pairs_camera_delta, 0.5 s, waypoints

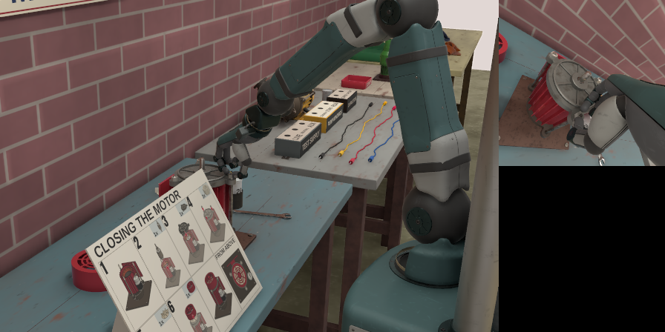R -39 26 1484, -2 94 35, -68 -26 68, 7, tips 19 32 106, 18 62 108, 7 45 77. Base. Camera 720, 2 -94 -34

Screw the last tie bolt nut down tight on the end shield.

position x=+0 y=+0 z=+0 grip=-5 thumb thumb_x=-12 thumb_y=+3 thumb_z=+0 index index_x=+10 index_y=-5 index_z=-1 middle middle_x=+0 middle_y=+0 middle_z=+0 | base forward=+0 left=+0 turn_left=+0.0
